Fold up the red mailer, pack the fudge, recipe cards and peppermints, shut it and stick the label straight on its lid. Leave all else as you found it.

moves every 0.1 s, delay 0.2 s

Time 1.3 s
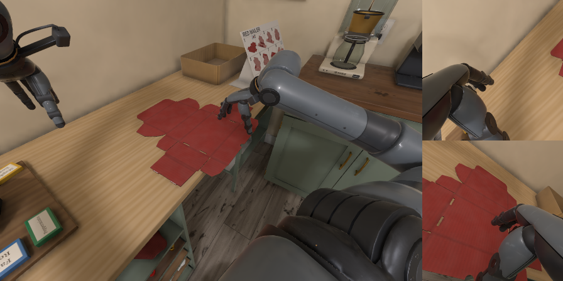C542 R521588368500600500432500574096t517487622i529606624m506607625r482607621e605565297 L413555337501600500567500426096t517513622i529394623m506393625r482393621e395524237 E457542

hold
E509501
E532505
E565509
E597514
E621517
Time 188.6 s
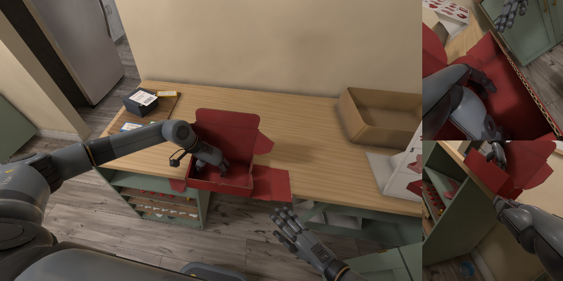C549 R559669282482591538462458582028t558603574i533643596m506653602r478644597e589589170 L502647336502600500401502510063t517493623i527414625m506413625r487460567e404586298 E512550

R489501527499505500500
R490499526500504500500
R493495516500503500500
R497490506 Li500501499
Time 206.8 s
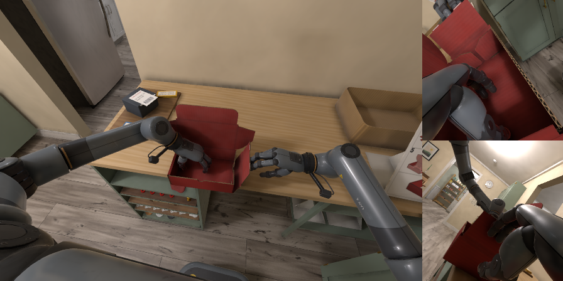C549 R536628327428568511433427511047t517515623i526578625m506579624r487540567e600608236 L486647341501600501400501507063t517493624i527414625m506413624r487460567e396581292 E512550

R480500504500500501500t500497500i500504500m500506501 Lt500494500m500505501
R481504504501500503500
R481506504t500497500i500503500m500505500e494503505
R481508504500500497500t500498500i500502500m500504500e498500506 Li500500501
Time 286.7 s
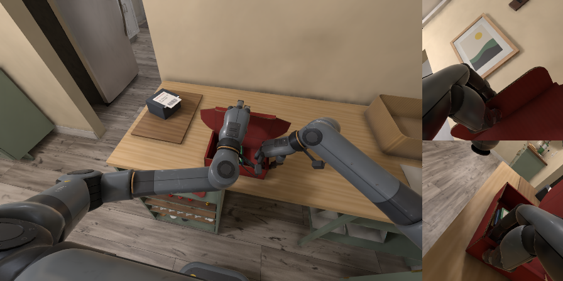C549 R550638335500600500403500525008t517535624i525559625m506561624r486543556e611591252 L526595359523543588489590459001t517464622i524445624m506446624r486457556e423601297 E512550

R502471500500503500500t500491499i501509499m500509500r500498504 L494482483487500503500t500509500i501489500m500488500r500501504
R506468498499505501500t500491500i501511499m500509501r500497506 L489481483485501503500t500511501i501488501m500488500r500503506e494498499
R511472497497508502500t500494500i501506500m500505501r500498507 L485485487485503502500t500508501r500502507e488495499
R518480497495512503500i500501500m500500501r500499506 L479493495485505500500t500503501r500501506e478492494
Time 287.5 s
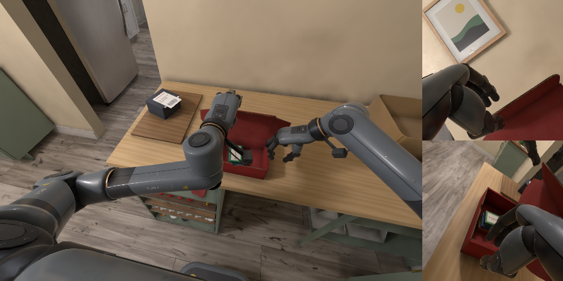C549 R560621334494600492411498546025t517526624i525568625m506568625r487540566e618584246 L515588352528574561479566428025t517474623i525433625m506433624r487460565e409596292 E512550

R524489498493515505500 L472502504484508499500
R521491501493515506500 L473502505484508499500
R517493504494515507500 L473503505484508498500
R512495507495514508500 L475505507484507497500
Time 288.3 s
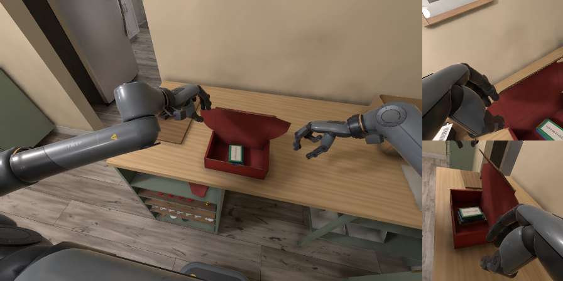C549 R575614336467593482442495581025t517526624i525568625m506567625r487541567e620582239 L493592356544589512463530412025t517474623i525432625m506433624r487460566e385570282 E512550

R504500512497514510500 L488518522487501489500
R503500513497514510500 L489520524488500488500
R503500513496514511500 L490521525487499487500
R503501512496514511500 L490522526487499487500
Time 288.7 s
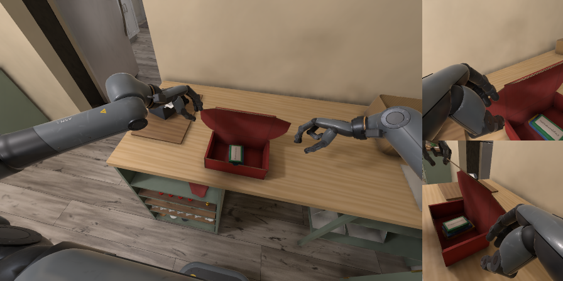C549 R576613342449585487462491592025t517526624i525568625m506567625r487541567e619585238 L487599364557582492464517408025t517474623i525432625m506433624r487460566e385568284 E512550

R503501512497514510500 L491522526487500488500
R503500512497514510500 L491522524487500488500
R503500512497514510500 L492520522489499488500
R503501512497514510500 L495512513493499493500
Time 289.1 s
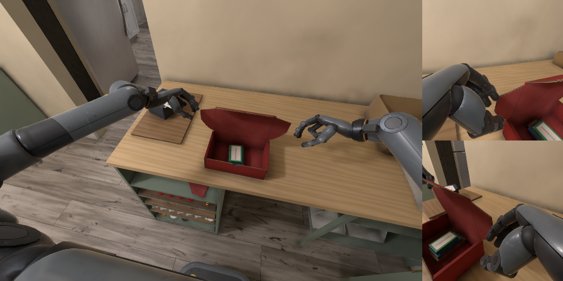C549 R577613348434575495484492598025t517526624i525568625m506567625r487541567e617588237 L484608375571566477466505406025t517474623i525432625m506433624r487460566e391576289 E512550

R503500511497514511500 L499503504498500498500
R503500511497514511500e499503496 L500499500
R502500510497513510500e499502497
R501500506498508506500
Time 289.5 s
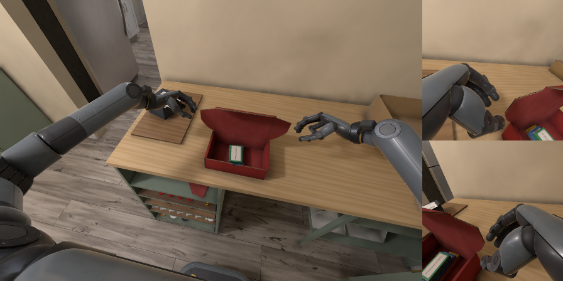C549 R578613353422563507506497600025t517526624i525568625m506567625r487541567e616590235 L483612380577557472466500406025t517474623i525432625m506433624r487460566e395580291 E512550

hold
hold
hold
R496501504503506499500t500502500i500498500m500498500 L505500498502494500500t500498500i500502500m500502500
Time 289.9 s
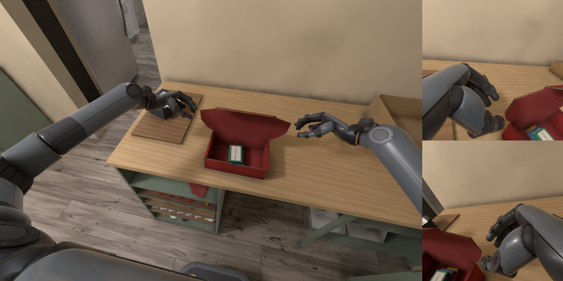C549 R578613356419557513516500599025t517526624i525568625m506567625r487541567e616591235 L483612380577557473467500406025t517474623i525432625m506433624r487460566e395580291 E512550

R491501509505511498500t500504499 L511499496505489499500t500496500m500501500
R486499507505509499500t500503500 L515498494505490498500t500498500m500502500
R484499505503506500500t500505500i500495500m500495500 L517499494503493498500t500496500i500505500m500504500
R483500505m500495500 L519499495t500496500
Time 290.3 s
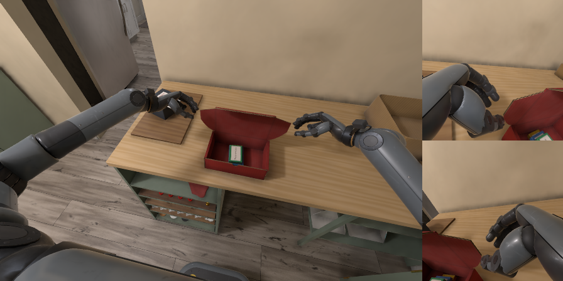C549 R575613359422557524525495597021t517528623i525566625m506566625r487541567e615593233 L486612379580558483476504403021t517472623i525434625m506434624r487460566e392578288 E512550

R484500504501501500500t500504500i500495500 L518500496t500496500i500505500m500505500
R489500502t500504499i500498499m500498499 L511500497i500502500m500501500
Rt501508498i500497499m500497499r500500497 Lt501493498i500504499m500504499r500500498
Rt501511496i500496498m500496498 Lt500499500i500501500m500501500r500500501
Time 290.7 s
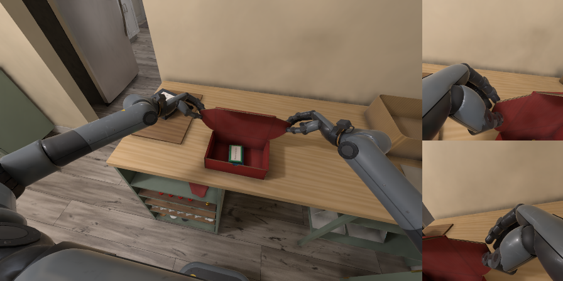C549 R568613361422557528529493595012t517532624i525561625m506561625r487541567e612596234 L493612377581557488481506402013t517468623i525439625m506439624r487460566e393580289 E512550

Rt501506498i500498499m500498499r500500497 Lt500496499i500503499m500503499r500500499
Rt500506498i500498499m500498499r500500497 Lt499499501i500503501m500503501r500500501
Ri500499500m500498499r500500497 Lt500498501i500504501m500504501
Rt500505499i500498500m500497499 Lt500498501i500504501m500504501
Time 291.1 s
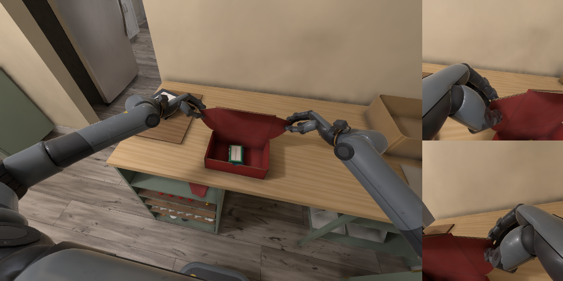C549 R568613361423557528529493595002t518540621i525558623m506559623r487541563e612596234 L493612377581557488481506402006t517464623i525442624m506441624r487460566e393580289 E512550

Ri500498500m500496499r500500497 Lt500496500i499506499m500505500
Rt501505499i500498500 Lt500495500m500505500
Rt501506498i500497499m500495498r500501497 Lt500497499m500502499
Lt501492497i500505498m500503498r500500499
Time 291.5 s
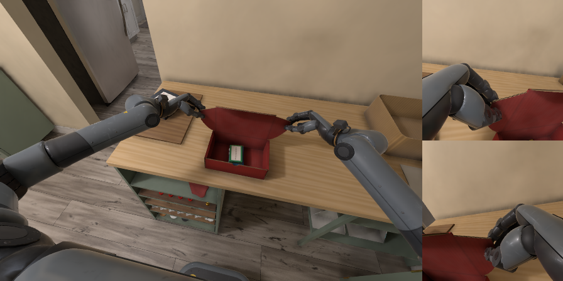C549 R568613361422557528529493595000t517541622i524557623m506558623r487541559e612596235 L493612377581557488481506402000t517462624i524446625m506446625r487460566e393580289 E512550

Rr500501498 Lt502488495i499507497m500505496r500500497
Ri500498500r500501499 Lt502486495i499508497
Rr500501499 Lm500506497r500500497
Lr500500497
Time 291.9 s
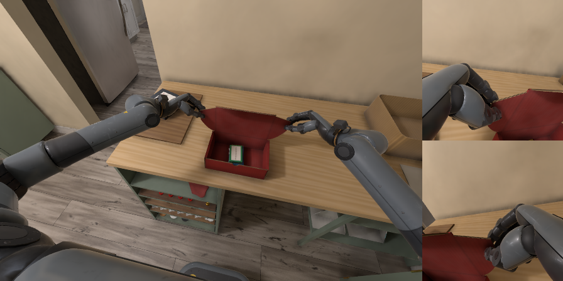C549 R568613361422557528529493595000t517541622i524556623m506558623r487542557e612596235 L493612377581557488481506402000t517461623i524446625m506446624r487459565e393580289 E512550

Rt501507498
R500500499500501500500i500497499 L500500500501499500500r500500497
R498501495500507500500 L500501496500494499500
R496502491500513501500m500495499 L500501490500488499500r500500497
R495502487500516501500 L501501487500484499500
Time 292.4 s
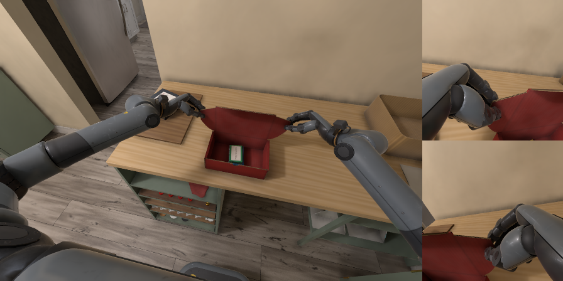C549 R568613360423557530531493595000t517541622i524556623m506558623r486543557e610598233 L493612377581557490483507402000t517461623i524446625m506446624r487459560e393582287 E512550

R493503486500517501500m500494498 L501501487500482498500
R492504488500519502500i500496499 L502501488500481498500r500499498
R492504491500519502500 L504501489499481498500
R491504492499519502500 L506502489499481498500
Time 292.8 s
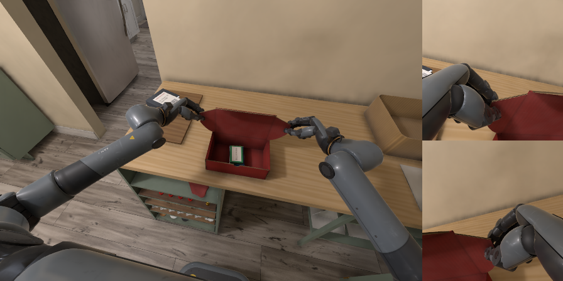C549 R567613356432555548553493584000t517541622i524556623m506557624r486543557e595613224 L493612373582556510507507400000t516461623i524447625m506446625r487459558e401602272 E512550

R489504492499519502500 L507502489500481498500r500498499
R489504493500519501500e447517494 L508502489500481498500e543529474
R489504494500518501500e460510496 L509502490499481499500e543522477
R488504496500518502500e473505499 L510502491499481499500e544518479
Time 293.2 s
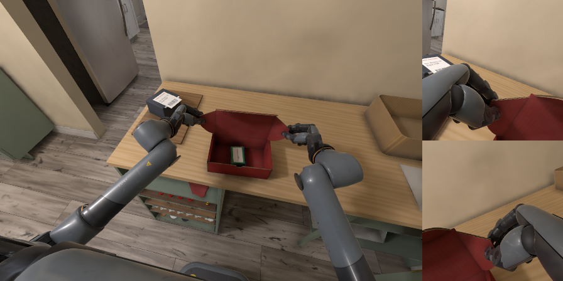C549 R564613353447554566576494565000t518541622i524556624m506556623r486543557e572622220 L494612369577554533536506407000t516460623i524447625m506445625r486458556e418617259 E512550

R488504497500519502500e482503502 L511502491500481498500t503488496m500510495e544514481
R487503497500519501500t500508497m500497499e488502507 L512502491500481498500e535509488
R485503498500518501500e493501512 L514501491499482498500t504489497e522504500
R485502499500514501500t500506498m500498500e498500512 L513501492499486499500t502495498i500503499m500504498e511501507
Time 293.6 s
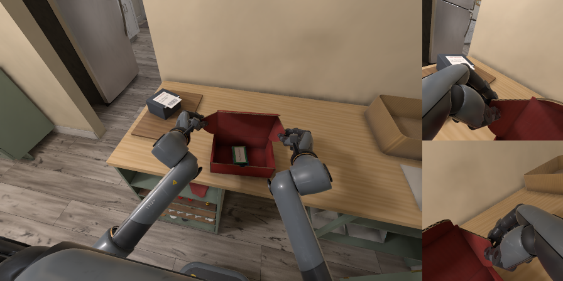C549 R560613350470553580593496537000t518541622i524557624m506556623r486543557e563624221 L496612365564553556564504423000t516460623i524447625m506444625r486457556e434623251 E512550

R487502498500508501500t500505499i500496499m500499500e501500508 L511500493500492499500t499500500i500501500m500499500e504500506
R489501497t500503499i500498499e505500504 L509500492t499501500i500499500m500498501e500500502
R490501496499499500500t500501500i500499500e509499500 L507500492500501500500t499500500i500501500m500499501
R489501496499497500500t500500499i500499500m500501500e510499501 L508500492t500501500i500501499m500499500
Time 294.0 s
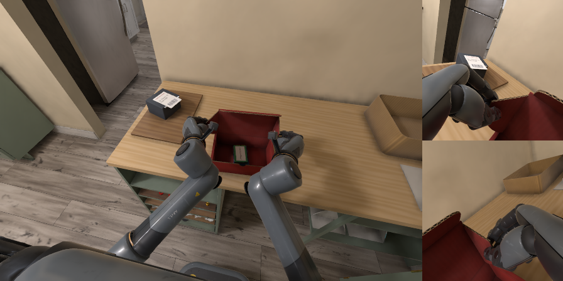C549 R556613349482552584597497523000t518540623i525558624m506555624r486543557e564624224 L499613362556552565575503433000t515461623i524445625m506443625r486457556e437623252 E512550

R489501498500498500500t500501499m500500499e508499503 L510501494500502500500t501500500i500502499m500501500e497500504
R488501500t500501499m500501500e506499505 L511501495t500505500i501494500m500495499e497499506
R488501501e505499507 L512502495t501508500i501493498m500493498r500502504e502500503
R498500500498495500500t499496499i500501498m500506500e512498502 L503501498498504500500t501506500m500495498r500501505e495499502
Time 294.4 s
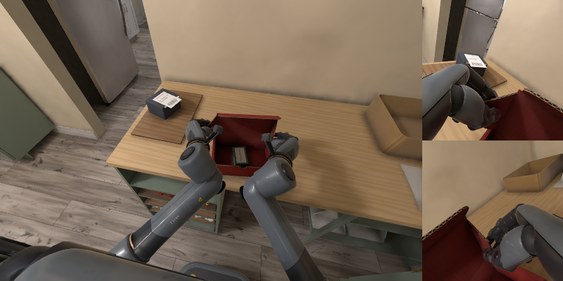C549 R551614348480552583597497525004t518538623i525562626m506556623r486543557e567623225 L503612359557552564573503432004t516462623i524442626m506441626r486457556e436623253 E512550

R513499499497489500500t499493500i500502498m500506500r500499504 L490500504496511501500t501506500i501494498m500496498r500502506
R523498498496485501500t499492501i500505499m500507501r500499505 L480499509496515502500t501505500m500497499r500501504
R525497497496484501500t499492501i501507499m500507501r500498506 L476498509496515502500t500505501i500496501m500496500r500501505
R527496495497484500500t500494501i501507500r500499505e540485485 L472496508497516501500t500504500m500498501r500501504
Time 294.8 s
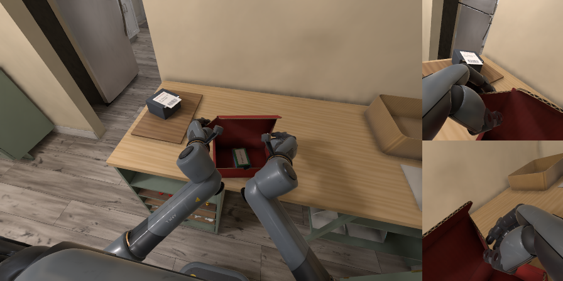C549 R554614348469555577592499538013t517533622i525564624m506562623r487542560e575621223 L500613360564556553563501423019t516470623i525434623m506434624r487459562e428622255 E512550

R531494491499484500500t500497501i500502501m500502501r500499505e545478480 L468494506499517500500
R530494492500483500500t500495501i500502501m500504501 L470495505500517500500t500503499i500498500m500499500r500500502
R524496496500482500500 L477496506500518501500t501503500m500499500
R519498500500482500500t500497500m500503500 L484499509500518500500
